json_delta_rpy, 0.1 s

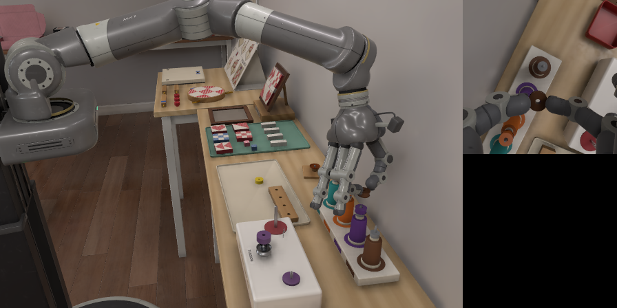R 684 -388 1028, 4 -32 -95, -97 -25 4, 17, tips 0 -23 159, 30 100 175, 0 17 160, -30 104 173. Base. Camera 240 -997 1485, 23 86 -46, 96 -28 -4

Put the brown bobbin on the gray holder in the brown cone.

{"arm": {"position": {"x": 1.8, "y": -15.2, "z": -8.9}, "rotation": {"roll": -0.4, "pitch": 0.0, "yaw": 0.4}, "grip": 0.01}}
